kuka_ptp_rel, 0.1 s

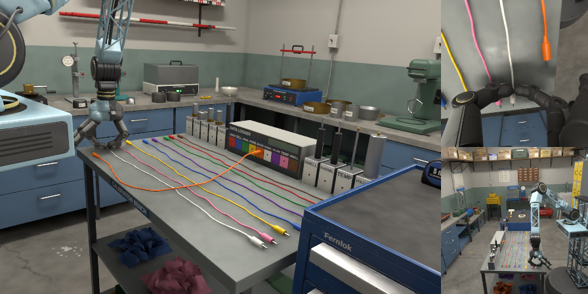R joints -13 49 31 113 -45 32 -84, 530 367 858, -3 1 -100, -93 36 3, 0, tips 0 -15 158, 30 124 157, 0 8 160, -30 124 157. Torso joints 575. Base. Camera -106 -686 1242, 74 61 -29, 65 -76 6

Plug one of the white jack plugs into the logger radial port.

PTP_REL {A1 0.31, A2 -0.43, A3 0.44, A4 0.05, A5 0.39, A6 0.47, A7 -0.31}
SET_thumb({thumb_x 0.0, thumb_y 1.4, thumb_z -0.7})
SET_index({index_x 0.0, index_y -2.4, index_z 1.5})
SET_middle({middle_x 0.0, middle_y -1.3, middle_z -0.7})
SET_ring({ring_x 0.0, ring_y -2.4, ring_z 1.5})
